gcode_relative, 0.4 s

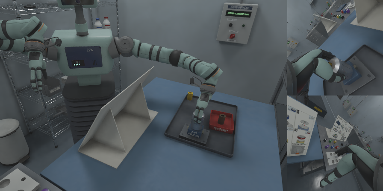R 473 -119 1133, 0 0 -100, 100 0 0, 81, tips 13 -10 103, 18 89 104, 3 89 105. L 557 500 959, -1 0 -100, -84 54 1, 43, tips 14 -12 105, 20 -68 105, 4 -67 105. Base. Camera 1164 127 1454, -85 17 -50, 19 98 2

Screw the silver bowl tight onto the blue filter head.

T1 G91 G1 X0.3 Y-0.2 Z-0.2
T2 G91 G1 X0.6 Y-0.3 Z-0.3 A0.1 B-0.6 C-22.3 S45.0
T2 M100 (thumb) 0.6 20.5 3.1
T2 M100 (index) 1.4 -11.9 1.3
T2 M100 (middle) -0.2 -12.0 2.5
M100 (base) -0.1 0.0 0.1
